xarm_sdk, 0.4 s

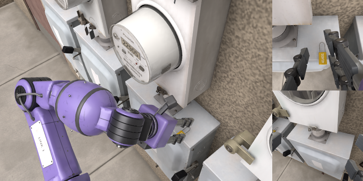R 330 -176 208, 75 44 -50, 30 -89 -33, 128. L 418 214 54, 66 1 -75, 15 -98 12, 38. Camera 144 -40 726, 31 52 -80, 80 -60 -8
right.set_servo_cartesian([330.3, -176.3, 207.6, -146.3, -53.3, -9.6])
right.set_gripper_position(849)
left.set_servo_cartesian([417.8, 214.3, 53.8, 170.8, -40.5, 14.6])
left.set_gripper_position(251)

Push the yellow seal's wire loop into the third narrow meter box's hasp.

right.set_servo_cartesian([330.1, -176.2, 207.6, -146.3, -53.3, -9.6])
right.set_gripper_position(850)
left.set_servo_cartesian([375.2, 209.0, 45.5, 163.3, -34.4, 29.0])
left.set_gripper_position(330)
